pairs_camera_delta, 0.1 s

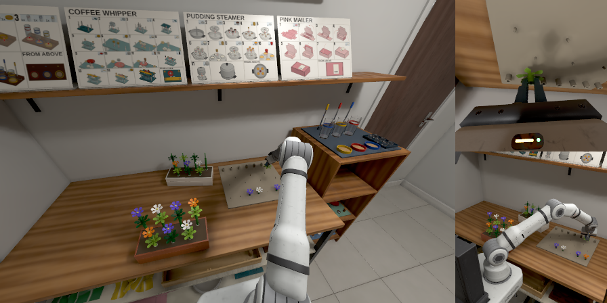R 282 89 1066, -22 47 86, -89 27 -38, 12. Base. Camera 765, 0 -83 -56

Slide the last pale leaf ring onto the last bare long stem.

position x=-46 y=-24 z=-20 rotation rx=-0.5 ry=+0.3 rz=+0.3 grip=-12 | base forward=+0 left=+0 turn_left=+0.0
